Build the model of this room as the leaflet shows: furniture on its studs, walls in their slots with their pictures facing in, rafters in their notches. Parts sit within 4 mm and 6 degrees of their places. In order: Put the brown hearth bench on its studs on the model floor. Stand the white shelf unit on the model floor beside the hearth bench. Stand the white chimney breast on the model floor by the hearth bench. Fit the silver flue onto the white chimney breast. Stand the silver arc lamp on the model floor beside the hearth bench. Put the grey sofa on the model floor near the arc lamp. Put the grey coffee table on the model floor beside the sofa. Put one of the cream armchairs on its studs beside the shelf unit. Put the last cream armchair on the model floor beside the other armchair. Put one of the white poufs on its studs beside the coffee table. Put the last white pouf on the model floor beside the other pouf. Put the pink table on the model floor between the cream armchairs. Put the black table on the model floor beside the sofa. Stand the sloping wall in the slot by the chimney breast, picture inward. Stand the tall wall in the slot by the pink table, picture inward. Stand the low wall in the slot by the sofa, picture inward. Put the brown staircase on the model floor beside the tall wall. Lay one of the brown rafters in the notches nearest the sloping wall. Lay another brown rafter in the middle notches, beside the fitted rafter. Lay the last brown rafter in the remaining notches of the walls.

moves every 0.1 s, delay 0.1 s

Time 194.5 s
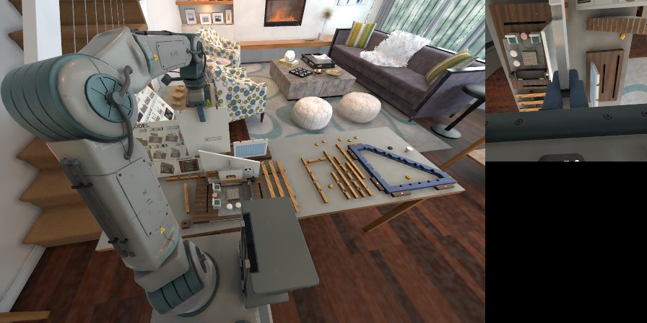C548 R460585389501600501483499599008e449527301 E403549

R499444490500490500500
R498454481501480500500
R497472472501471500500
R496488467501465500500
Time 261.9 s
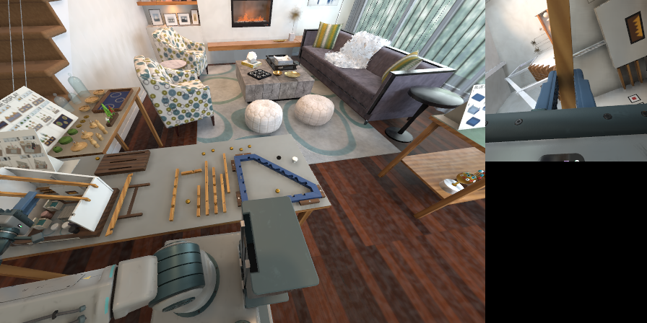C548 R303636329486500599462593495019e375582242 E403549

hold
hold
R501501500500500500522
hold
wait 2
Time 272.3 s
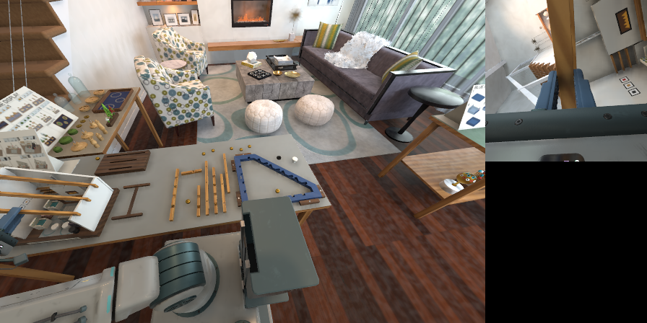C548 R305634312486500599463593495019e379577237 E403549

R501501496
hold
R500501499
R500502500
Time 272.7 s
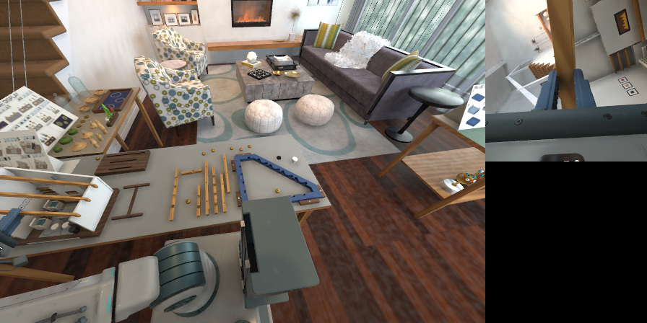C548 R305634311486500599463593495019e379578237 E403549

R500504501
R500504501
R501503501
R501501501
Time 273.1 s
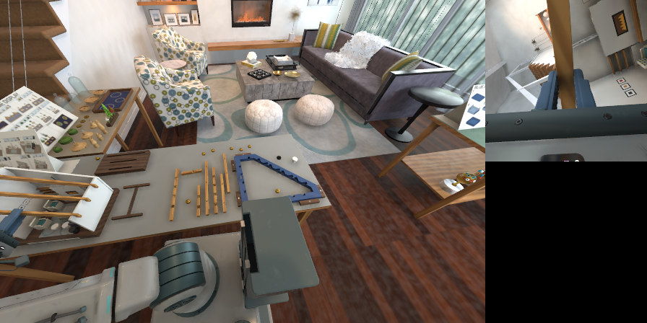C548 R305636312486500599463593495019e378579237 E403549

hold
hold
R500501500500500500522
hold
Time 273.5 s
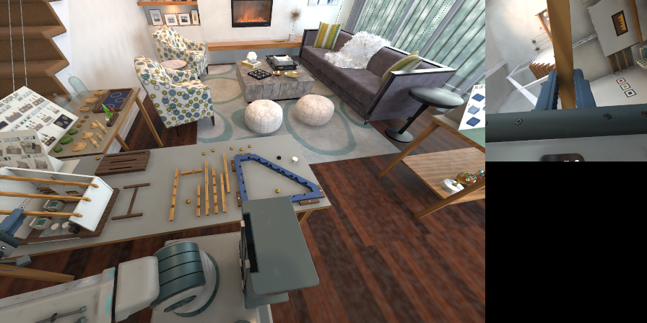C548 R305636312486500599462592495037e378579237 E403549

hold
hold
hold
hold
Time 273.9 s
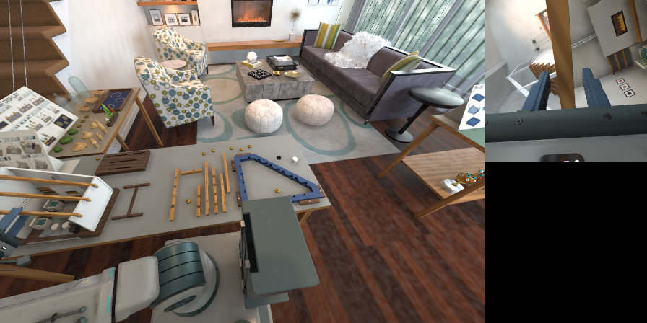C548 R305636312486500599462593495041e378579237 E403549

R501500491
R502499480
R504495466
R506490458
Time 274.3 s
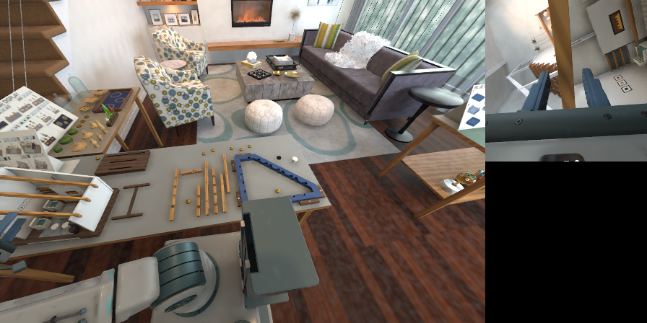C548 R306635304486500599462593495041e380578233 E403549

R506481454
R505474457
R504475467
R503482478
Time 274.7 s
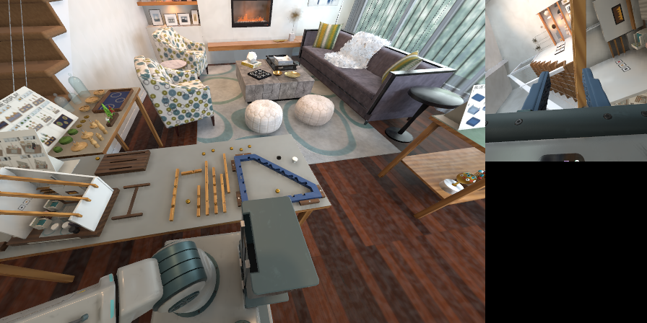C548 R308626286486500599462592494041e386572226 E403549

R501491489
R500496496
hold
hold
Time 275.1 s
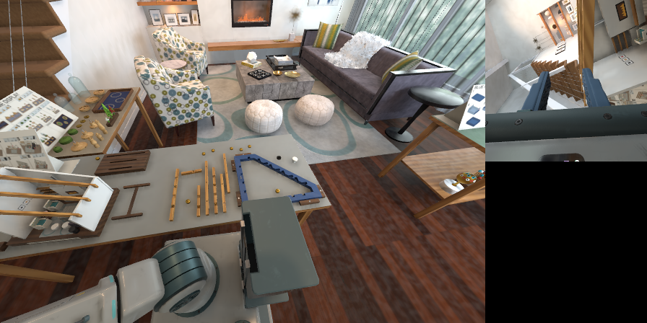C548 R309623283486500599462593495041e388571225 E403549

hold
hold
hold
hold
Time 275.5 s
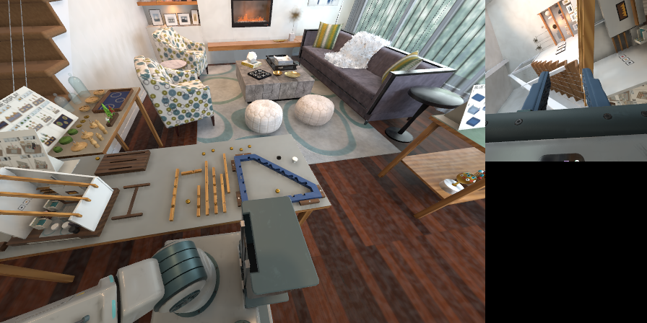C548 R309623283486500599462593495041e388571225 E403549

hold
hold
hold
hold
